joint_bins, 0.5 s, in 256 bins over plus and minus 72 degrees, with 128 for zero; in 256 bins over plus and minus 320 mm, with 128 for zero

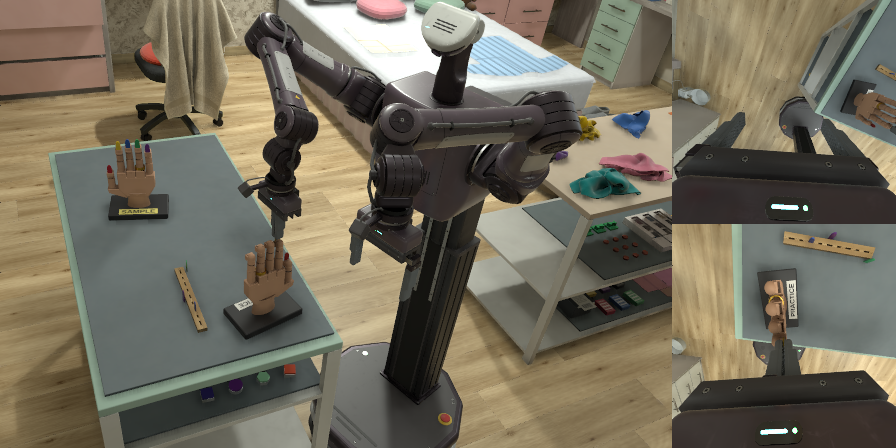R joints 129 33 -123 115 -67 24 -6, 434 -135 1087, 0 1 -100, -10 -99 -1, 1. L joints 147 24 -140 80 -83 52 126, 525 245 1267, 0 0 -100, 0 -100 0, 110. Torso joints 800. Base. Camera 1215 741 1978, -60 -54 -59, -71 69 10

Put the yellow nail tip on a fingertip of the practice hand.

130 128 129 129 127 129 128 31 129 129 128 129 128 128 129 255 128 128 128 128
